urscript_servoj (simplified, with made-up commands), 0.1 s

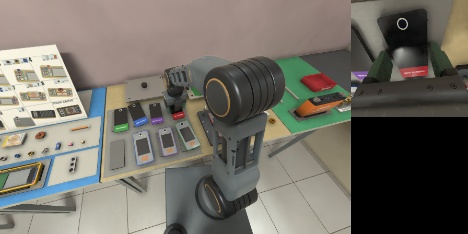R joints -19 16 111 0 52 3, 451 132 20, 0 0 -100, 27 -96 0, 71. Torso joints 385. Base. Head -4 54. Camera 13 161 548, 58 -4 -81, -7 -100 0
servoj([-0.3239, 0.2880, 1.9378, 0.0012, 0.9149, 0.0455])
rq_move(61)
set_torso([0.385])
set_base([0.000, 0.000, 0.0000])
set_head([-0.0716, 0.9500])

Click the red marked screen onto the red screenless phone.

servoj([-0.3231, 0.2868, 1.9403, 0.0005, 0.9127, 0.0453])
rq_move(110)
set_base([0.000, 0.000, 0.0001])
